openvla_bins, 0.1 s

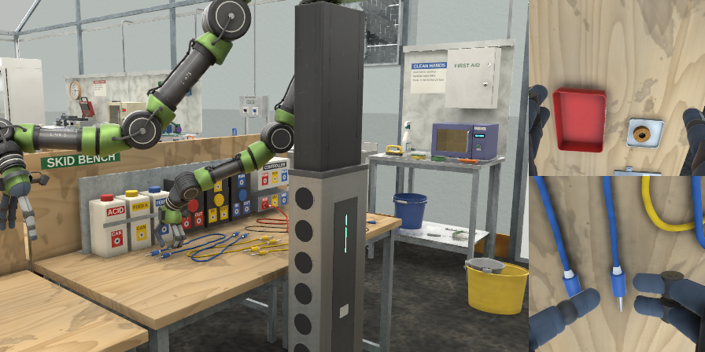R -332 247 1710, -9 99 5, 82 10 -56, 28, tips 0 -23 130, 12 22 130, -12 22 131. L -606 131 1239, 0 99 16, 75 10 -65, 126, tips 0 75 145, 12 -74 147, -12 -74 147. Base. Camera 546, 0 -99 -16

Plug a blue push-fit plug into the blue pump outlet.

128 132 129 128 128 128 56 128 128 128 128 128 128 128 128 128 128 128 128 128 128 128 255 128 128 128 128 128 128 128 128 128 128 128 128
